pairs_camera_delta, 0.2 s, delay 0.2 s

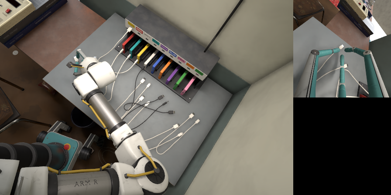R -315 -174 850, -56 -33 76, 60 -79 10, 19, tips 0 -16 199, 14 8 200, -14 8 200. Base. Camera 841, 8 -31 -95

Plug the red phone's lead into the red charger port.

position x=-5 y=-1 z=+6 rotation rx=-1.3 ry=+1.6 rz=-0.8 grip=-1 index index_x=+0 index_y=+0 index_z=+0 middle middle_x=+0 middle_y=+0 middle_z=+0 | base forward=+0 left=+0 turn_left=+0.0
